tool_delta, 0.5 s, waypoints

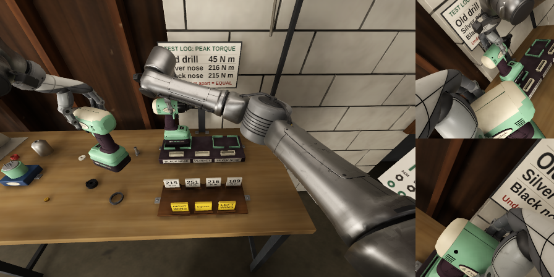R -156 356 620, 1 100 -1, -3 1 100, 53, tips 13 18 134, 25 86 135, 6 87 135, -11 87 131. L -355 278 409, 0 100 -2, -36 -2 -93, 55, tips 13 -14 134, 25 -85 136, 6 -86 136, -11 -86 131. Base. Camera 1535, 0 66 75, 100 0 0

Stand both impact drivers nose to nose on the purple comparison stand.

R498505502499500500485t505540487i499476495m500486497r500494499 L496501497502500454485t504459489i497523495m500514496r500506499 B500500500
